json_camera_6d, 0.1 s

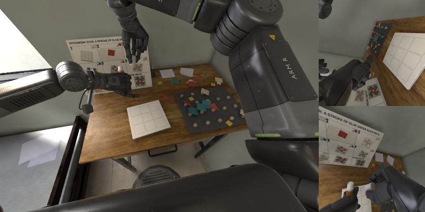R -106 -188 427, -11 82 56, 31 -51 81, 16, tips 16 30 124, 24 61 126, 7 60 125, -10 43 56, -22 42 51. L -150 -72 513, 3 9 100, -99 15 2, 0, tips 54 -100 78, 23 -47 56, 6 -38 56, -12 -36 55, -29 -45 68. Base. Head -10 52. Camera 1473, 0 -61 -79
{"right": {"position": [-0.106, -0.188, 0.427], "rotation": [-0.945, -0.262, 0.196, 0.308, -0.506, 0.805], "gripper": 0.016, "thumb": [0.016, 0.030, 0.124], "index": [0.024, 0.061, 0.126], "middle": [0.007, 0.060, 0.125], "ring": [-0.010, 0.043, 0.056], "little": [-0.022, 0.042, 0.051]}, "left": {"position": [-0.150, -0.072, 0.513], "rotation": [0.149, 0.984, -0.095, -0.988, 0.152, 0.020], "gripper": 0.000, "thumb": [0.054, -0.100, 0.078], "index": [0.023, -0.047, 0.056], "middle": [0.006, -0.038, 0.056], "ring": [-0.012, -0.036, 0.055], "little": [-0.029, -0.045, 0.068]}, "base": [0.000, 0.000, 0.000], "head": [-0.176, 0.908]}

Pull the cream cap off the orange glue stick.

{"right": {"position": [-0.097, -0.180, 0.461], "rotation": [-0.948, -0.258, 0.188, 0.303, -0.545, 0.782], "gripper": 0.001, "thumb": [0.016, 0.044, 0.120], "index": [0.022, 0.054, 0.124], "middle": [0.006, 0.053, 0.122], "ring": [-0.011, 0.042, 0.057], "little": [-0.021, 0.041, 0.051]}, "left": {"position": [-0.155, -0.061, 0.505], "rotation": [0.223, 0.944, -0.242, -0.973, 0.232, 0.008], "gripper": 0.000, "thumb": [0.054, -0.100, 0.078], "index": [0.023, -0.049, 0.055], "middle": [0.005, -0.041, 0.054], "ring": [-0.012, -0.039, 0.052], "little": [-0.029, -0.046, 0.067]}, "base": [0.000, 0.000, 0.000], "head": [-0.174, 0.905]}
